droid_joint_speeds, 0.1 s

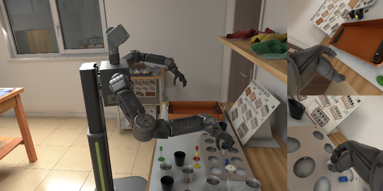R joints 24 67 -29 91 60 -47 18, 550 -437 66, 7 4 -100, 100 -3 7, 31, tips 12 17 105, 20 61 105, 5 61 105, -9 34 55, -18 33 50. L joints 103 67 -110 100 100 -47 -10, 540 284 175, -3 1 -100, -78 63 3, 66, tips 13 0 104, 20 -79 106, 5 -79 105, -8 -33 56, -18 -33 50. Torso joints 752. Base. Camera 61 -1298 709, 11 93 -35, 99 -14 -6

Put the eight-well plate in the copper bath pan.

[0.00, 0.00, 0.00, 0.00, 0.00, 0.00, 0.00, 0.72, 0.000, 0.000, 0.000, 0.000, -0.016, 0.000, 0.000, -0.016, 0.000, 0.000, 0.000, 0.000, 0.000, 0.000, 0.000, -0.02, 0.02, 0.03, 0.02, 0.02, 0.05, -0.12, 0.18, 0.000, 0.000, 0.000, 0.000, 0.000, 0.000, 0.000, 0.000, 0.000, 0.000, 0.000, 0.000, 0.000, 0.000, 0.000, 0.000, 0.000, 0.000, 0.00]
